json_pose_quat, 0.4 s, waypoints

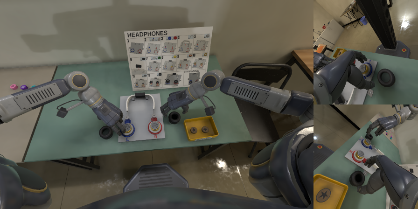R 383 -115 870, 0 1 -100, -1 100 1, 74, tips 15 2 124, 24 91 125, 7 91 125, -10 40 66, -21 39 59. L 339 163 878, 0 0 -100, 66 75 0, 74, tips 15 -2 124, 24 -91 125, 6 -91 125, -10 -40 66, -21 -40 59. Base. Head -5 60. Camera 100 -6 1455, 50 -4 -87, -9 -100 0
{"right": {"position": [0.383, -0.115, 0.870], "rotation": [0.000, -0.003, 1.000, 0.004], "gripper": 0.074, "thumb": [0.015, 0.002, 0.124], "index": [0.024, 0.091, 0.125], "middle": [0.007, 0.091, 0.125], "ring": [-0.010, 0.040, 0.066], "little": [-0.021, 0.039, 0.059]}, "left": {"position": [0.339, 0.163, 0.878], "rotation": [0.001, 0.354, 0.935, 0.002], "gripper": 0.074, "thumb": [0.015, -0.002, 0.124], "index": [0.024, -0.091, 0.125], "middle": [0.006, -0.091, 0.125], "ring": [-0.010, -0.040, 0.066], "little": [-0.021, -0.040, 0.059]}, "base": [0.000, 0.000, 0.000], "head": [-0.089, 1.045]}

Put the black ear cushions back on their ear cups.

{"right": {"position": [0.384, -0.119, 0.861], "rotation": [0.000, -0.003, 1.000, 0.002], "thumb": [0.014, 0.002, 0.124], "index": [0.024, 0.092, 0.125], "middle": [0.007, 0.092, 0.125]}, "left": {"position": [0.337, 0.202, 0.875], "rotation": [-0.001, 0.079, 0.997, 0.002], "thumb": [0.016, -0.002, 0.124], "middle": [0.006, -0.092, 0.125], "ring": [-0.010, -0.040, 0.065], "little": [-0.021, -0.039, 0.059]}, "head": [-0.088, 1.044]}
